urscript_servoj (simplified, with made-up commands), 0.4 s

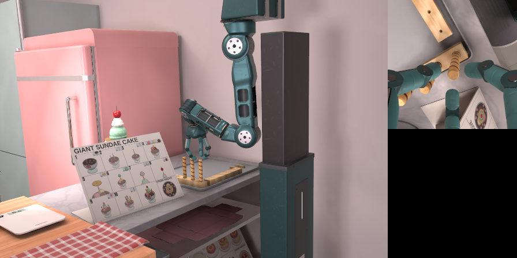R joints -17 -11 131 -50 -107 -121, 314 -34 155, -1 -14 -99, -43 89 -12, 34, tips 0 -25 153, 22 13 152, -22 13 152. Torso joints 831. Base. Camera -756 1314 563, 62 -76 -16, -78 -63 -4
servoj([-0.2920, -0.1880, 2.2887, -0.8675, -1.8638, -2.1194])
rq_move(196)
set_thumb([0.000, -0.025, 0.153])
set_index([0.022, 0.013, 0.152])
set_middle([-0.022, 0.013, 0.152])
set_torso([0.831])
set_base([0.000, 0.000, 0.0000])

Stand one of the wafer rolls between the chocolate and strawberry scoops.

servoj([-0.2926, -0.2132, 2.2080, -0.8467, -1.7938, -2.0360])
rq_move(222)
set_thumb([0.000, -0.015, 0.153])
set_index([0.016, 0.009, 0.152])
set_middle([-0.016, 0.009, 0.152])
set_base([0.000, 0.000, -0.0003])
